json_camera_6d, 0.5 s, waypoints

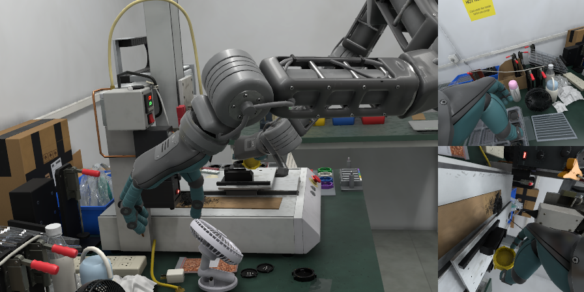R 93 32 1495, 19 19 96, -98 2 19, 34, tips 16 14 124, 15 80 126, 7 46 63, -10 43 56. L -72 94 738, 6 84 54, 100 -8 0, 60, tips 15 -9 125, 21 -84 125, 5 -84 125, -13 -85 122. Base. Camera 629, -7 -97 -24
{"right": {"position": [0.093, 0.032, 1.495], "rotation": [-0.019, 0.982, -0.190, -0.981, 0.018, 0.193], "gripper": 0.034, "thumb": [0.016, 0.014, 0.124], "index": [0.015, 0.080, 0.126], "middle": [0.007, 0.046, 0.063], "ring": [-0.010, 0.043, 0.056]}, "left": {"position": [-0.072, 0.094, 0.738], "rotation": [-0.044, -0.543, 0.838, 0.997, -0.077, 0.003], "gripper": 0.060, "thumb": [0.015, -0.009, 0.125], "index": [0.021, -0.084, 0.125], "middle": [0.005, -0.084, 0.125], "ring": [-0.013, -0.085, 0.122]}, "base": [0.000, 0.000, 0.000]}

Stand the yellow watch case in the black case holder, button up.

{"right": {"position": [0.094, 0.039, 1.494], "rotation": [-0.014, 0.983, -0.184, -0.981, 0.023, 0.195], "gripper": 0.019, "thumb": [0.016, 0.026, 0.123], "index": [0.016, 0.069, 0.125], "middle": [0.007, 0.046, 0.063], "ring": [-0.010, 0.042, 0.056]}, "left": {"position": [-0.072, 0.094, 0.738], "rotation": [-0.044, -0.543, 0.839, 0.997, -0.077, 0.003], "gripper": 0.060, "thumb": [0.015, -0.009, 0.125], "index": [0.021, -0.084, 0.125], "middle": [0.005, -0.084, 0.125], "ring": [-0.013, -0.085, 0.122]}, "base": [0.000, 0.000, 0.000]}
